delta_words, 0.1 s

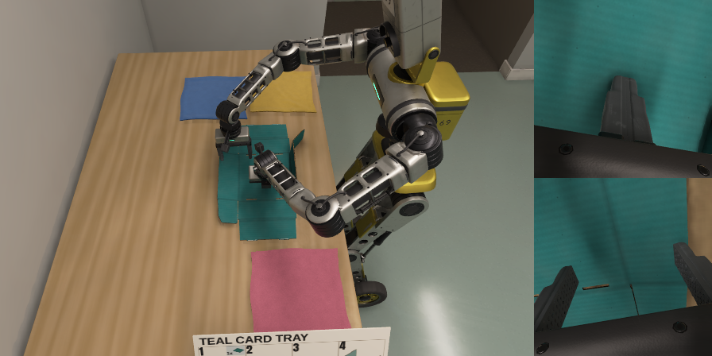R -111 1070 932, 6 100 0, -100 6 -5, 90. L -5 1111 844, -1 94 35, 100 0 4, 0. Base. Camera 1128, 0 79 61, 100 0 0

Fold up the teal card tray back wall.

R left 7 down 2 tipaway 0 L down 13 near 1 tipaway 0 B500500500
